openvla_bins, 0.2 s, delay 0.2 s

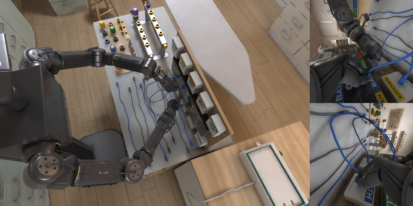R 138 22 1067, 70 6 71, -32 -86 39, 0, tips 16 34 104, 16 41 105, 6 36 57, -8 34 52, -17 33 46. L 115 -83 994, 70 5 71, -32 -87 38, 0, tips 17 -28 105, 22 -42 106, 6 -36 55, -8 -34 51, -18 -33 46. Base. Camera 1046, 0 -40 -92

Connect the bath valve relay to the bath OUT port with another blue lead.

128 128 128 128 128 128 0 128 128 128 128 128 128 128 128 128 128 128 128 128 128 127 128 128 128 128 128 128 0 128 128 128 128 127 128 128 128 127 128 128 127 128 127 128 128 128 128
